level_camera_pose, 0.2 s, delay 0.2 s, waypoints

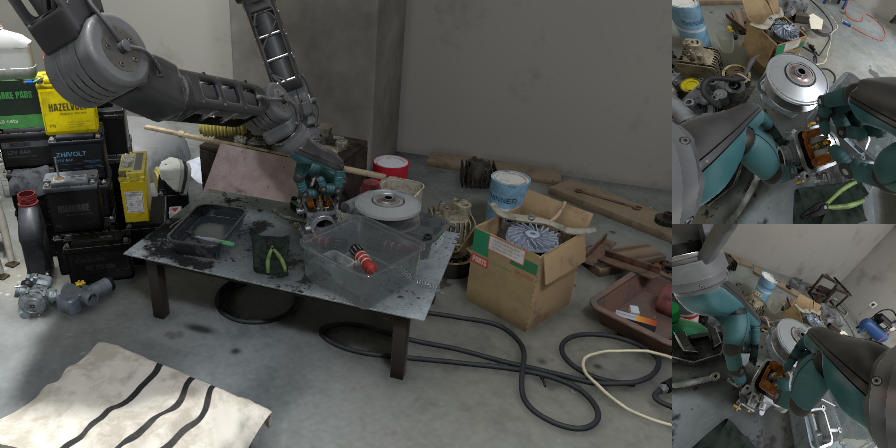R -19 540 1140, 0 100 0, 96 0 27, 4, tips 18 33 107, 18 61 108, 7 44 74, -10 40 66. L -30 580 1190, -25 66 -71, -88 -46 -11, 18, tips 15 -23 124, 15 -68 125, 7 -45 63, -10 -43 56. Base. Camera 639, 1 46 89, 100 -2 0
R495635535500600500596500527004t500500500i500500500m500500500r500500500 L493645548475566429412454489018t500500500i500500500m500500500r500500500 B500500500

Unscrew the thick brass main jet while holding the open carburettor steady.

R495635535500600500600500496004i500499499 L492645548475566429412454489003t501490498i501508498r500501500
